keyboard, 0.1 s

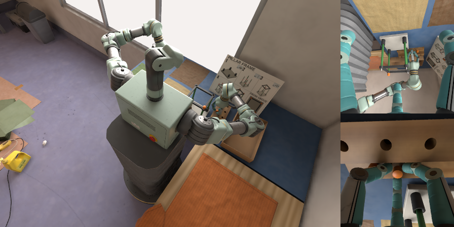R 423 1048 697, 0 100 0, -88 0 -47, 21, tips 0 -18 147, 16 10 147, -16 10 147. L 39 825 914, 38 84 -39, 33 27 91, 142, tips 0 82 147, 71 -41 147, -71 -41 147. Base. Camera 1875, 6 85 53, 100 -7 0

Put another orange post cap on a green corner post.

R> x20 thumb 0 3 0 index -2 -1 0 middle 2 -1 0
